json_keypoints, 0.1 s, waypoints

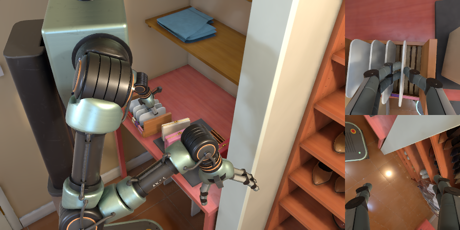R 361 -266 398, 41 0 -91, 91 -5 41, 126, tips 0 -75 146, 12 74 147, -12 74 147. L 233 463 91, 24 24 -94, 37 -92 -14, 2, tips 0 10 145, 12 -9 146, -12 -9 146. Base. Camera 112 -795 1185, 13 74 -66, 99 -17 0
{"right": {"points": [312.8, -265.9, 507.8, 294.8, -262.2, 368.5, 428.2, -269.2, 427.7], "thumb": [0.0, -74.9, 145.6], "index": [11.5, 73.6, 146.7], "middle": [-11.5, 73.6, 146.7]}, "left": {"points": [203.7, 433.7, 203.7, 237.0, 452.7, 89.4, 229.1, 472.6, 92.5], "thumb": [0.0, 9.9, 145.1], "index": [11.5, -9.0, 145.6], "middle": [-11.5, -8.7, 145.9]}, "base": [0.0, 0.0, 0.000]}

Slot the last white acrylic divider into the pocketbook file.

{"right": {"points": [313.3, -266.8, 507.5, 295.2, -262.0, 368.2, 428.6, -269.5, 427.2]}, "left": {"points": [205.1, 432.9, 225.1, 238.3, 451.0, 110.6, 229.6, 472.9, 114.1], "thumb": [0.0, 12.6, 145.1], "index": [11.5, -12.7, 145.6], "middle": [-11.5, -11.9, 145.4]}, "base": [0.2, -0.1, 0.000]}
